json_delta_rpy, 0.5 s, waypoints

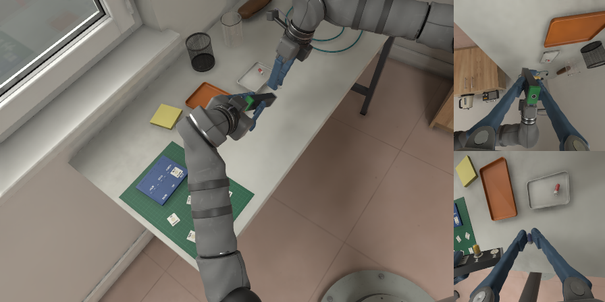R 728 -1 85, 14 32 -94, 32 -91 -26, 10. L 655 116 151, 39 -71 -58, 92 26 31, 19. Camera 195 387 807, 50 -18 -85, -52 -84 -12

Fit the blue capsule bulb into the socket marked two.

{"right": {"position": {"x": 2.7, "y": 50.7, "z": 39.3}, "rotation": {"roll": 21.1, "pitch": 1.7, "yaw": -7.3}, "grip": 0.00}, "left": {"position": {"x": 0.1, "y": 0.2, "z": 0.1}, "grip": 0.00}}
